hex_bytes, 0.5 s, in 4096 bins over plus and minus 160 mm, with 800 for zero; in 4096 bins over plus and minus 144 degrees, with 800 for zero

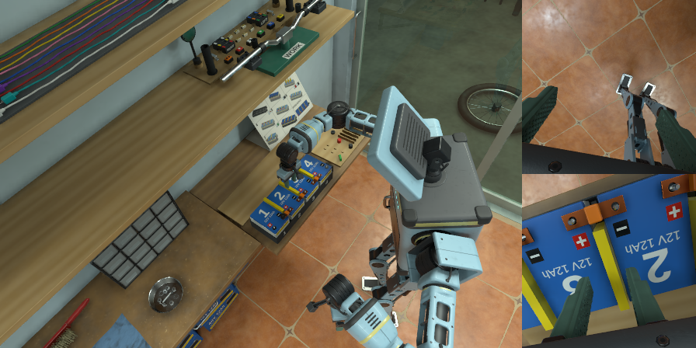R -49 1315 937, -1 100 -1, -70 -1 -72, 36. L 80 1244 341, 0 100 0, -5 0 100, 104. Base. Camera 1474, -11 79 60, 99 14 0

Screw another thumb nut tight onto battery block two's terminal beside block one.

5732DF7F5802801662ABE8008008008008008000E2800800800
